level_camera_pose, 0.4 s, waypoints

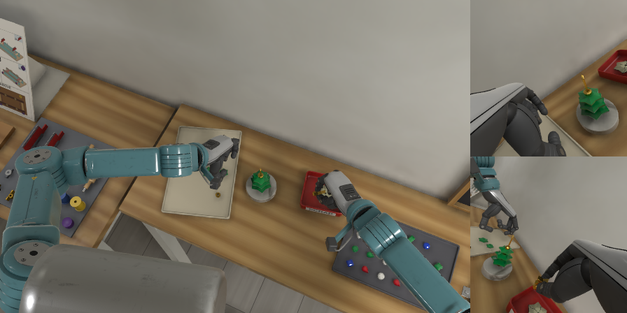R 128 1017 407, -31 91 28, -17 -34 92, 0, tips 16 37 124, 17 54 125, 6 45 62. L -87 1064 503, 19 98 -8, -46 2 -89, 21, tips 17 -22 106, 17 -72 108, 6 -44 74. Base. Camera 2038, -6 89 44, 100 7 0
R532754352469591528483466592000t500500500i500500500m500500500 L478766376519598492454502411021t500500500i500500500m500500500 B500500500

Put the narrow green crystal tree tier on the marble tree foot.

R532754352469591528483466592001t502509497i501492497 L460778380519598492453502412021
